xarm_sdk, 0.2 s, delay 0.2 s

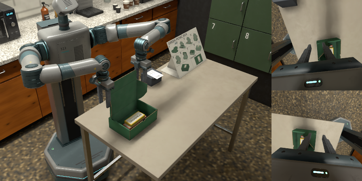R 531 -19 204, 0 0 -100, -98 -18 0, 50. L 475 284 203, 0 1 -100, 98 18 0, 50. Base. Camera 1619 -630 1155, -65 50 -57, 60 80 1
right.set_servo_cartesian([531.3, -18.6, 203.8, 179.9, -0.1, -79.6])
right.set_gripper_position(334)
left.set_servo_cartesian([474.6, 284.5, 203.0, -179.8, -0.4, 100.4])
left.set_gripper_position(333)
base.move(0.0, 0.0, 0.0)

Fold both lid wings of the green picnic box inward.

right.set_servo_cartesian([524.5, 43.8, 203.8, 179.8, -0.1, -79.4])
left.set_servo_cartesian([490.5, 224.4, 203.7, -180.0, 0.0, 100.5])
base.move(-0.1, 0.0, 0.0)
